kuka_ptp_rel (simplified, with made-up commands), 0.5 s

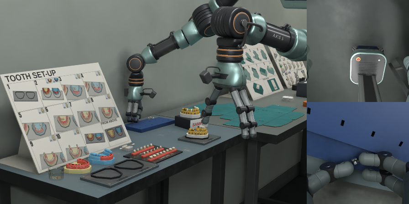R joints 4 46 39 55 -61 -80, 308 -660 830, 0 0 -100, 77 64 0, 8, tips 0 -14 130, 12 9 132, -12 12 130. L joints 31 -12 73 -11 -105 94, 572 145 1020, 0 0 -100, 0 -100 0, 126, tips 0 75 145, 12 -74 147, -12 -74 147. Torso joints 905. Base. Camera 1363 995 1293, -56 -81 -19, -83 56 2

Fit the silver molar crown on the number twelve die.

R: PTP_REL {A1 0.04, A2 -0.01, A3 -0.06, A4 -0.01, A5 0.00, A6 -0.03}
R: GRIP(4.9)
R: SET_index({index_x 0.0, index_y -6.2, index_z -2.8})
